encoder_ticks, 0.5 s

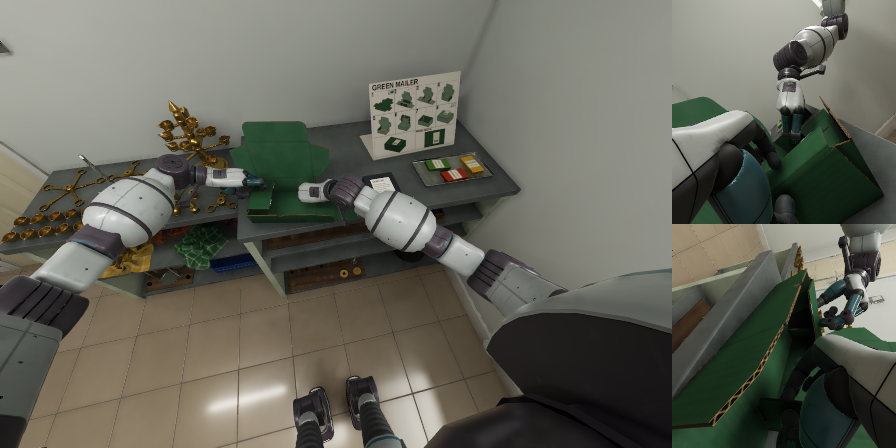R joints 40 33 -44 103 25 -41 -38, 733 -75 39, 69 -16 -71, 27 96 5, 0, tips 20 45 133, 29 65 136, 9 55 79. L joints 64 37 -56 67 124 -65 -101, 759 133 71, 17 -48 -86, 16 88 -45, 22, tips 24 -31 133, 24 -92 138, 8 -54 93. Torso joints 530. Base. Camera 143 -18 694, 54 -13 -83, -24 -97 0
2502,2419,1545,3218,2335,1578,1612,0,20,45,133,29,65,136,9,55,79,2771,2468,1410,2808,3464,1313,899,22,24,-31,133,24,-92,138,8,-54,93,530,0,0,2048

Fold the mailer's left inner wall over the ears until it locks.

2487,2434,1562,3323,2309,1497,1651,8,22,35,133,27,78,135,9,54,85,2754,2453,1429,2768,3504,1289,856,8,24,-31,133,27,-79,135,8,-54,93,529,0,0,2048
